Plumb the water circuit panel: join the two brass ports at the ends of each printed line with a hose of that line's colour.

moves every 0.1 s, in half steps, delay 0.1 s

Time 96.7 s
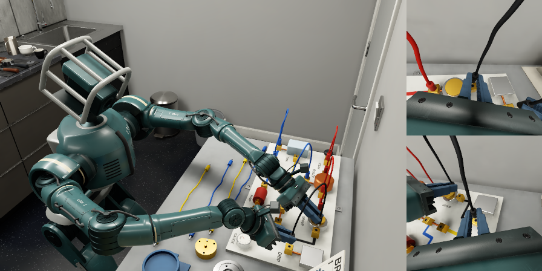C533 R561691414581557511514498401012e443655391 L585690432568553449440500420012e500658519

R498510504 L496512496
R498514504 L496514496
R498514502 L496516498500500502500
R498514502 L498516498
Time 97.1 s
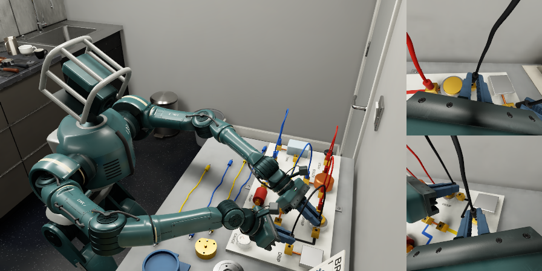C533 R560693415581557511514498401012e443656390 L584693431568553449440500420012e500659518

R500514502 L498514500
R500514500 L500514500
R500512500 L500514500
R500514500498500500500 L500514500
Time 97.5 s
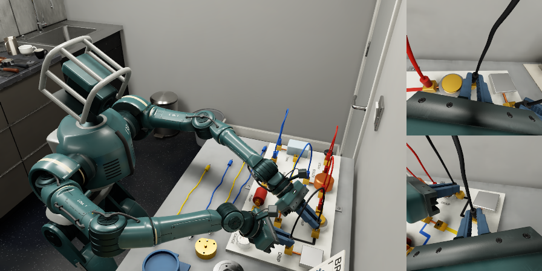C533 R560695415582556511514498401012e443657390 L584695431568553449440499420012e500660518

hold
hold
R500516498 L500516500
R500522498500500506500 L500520500504500504500
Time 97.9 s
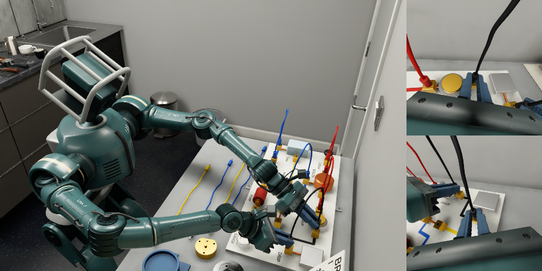C533 R560695415583555510514497401012e442657390 L584695431568552448440499420012e500660518

R502528496500502508500 L500528500
R502538494500502510500 L502536500506498506500
R500546494500500510500 L502542498506498508500
R500552492500500512500 L502548500508500508500
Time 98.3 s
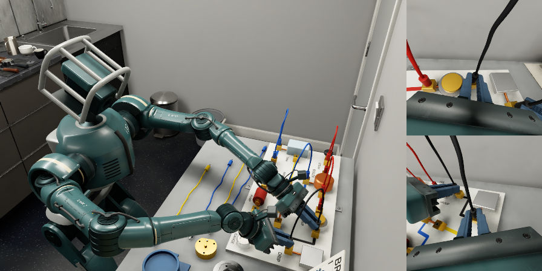C533 R560696415582556510514497401012e443657391 L584696431568553449440499420012e500661517

R502560492498502514500 L504556500508500508500
R502568490497502516500 L504564500508500510500
R502572490497502518500 L504568500
R502574488 L504568500510498510500
